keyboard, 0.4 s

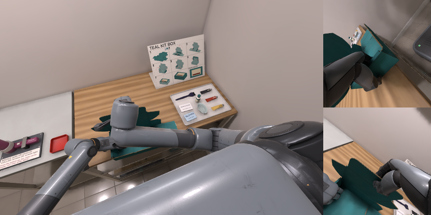R -166 509 296, -4 100 7, -35 -8 93, 0, tips 19 45 119, 25 60 124, 6 59 124, -14 59 122. L -272 739 225, -15 95 26, -95 -7 -31, 18, tips 18 -38 119, 26 -71 124, 6 -72 123, -15 -74 121. Base. Camera 1612, 0 84 55, 100 0 0

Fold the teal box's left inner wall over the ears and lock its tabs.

L> f1 w3 i1 j1 z17 thumb -1 17 5 index 1 -9 2 middle 0 -2 1 ring 0 2 0
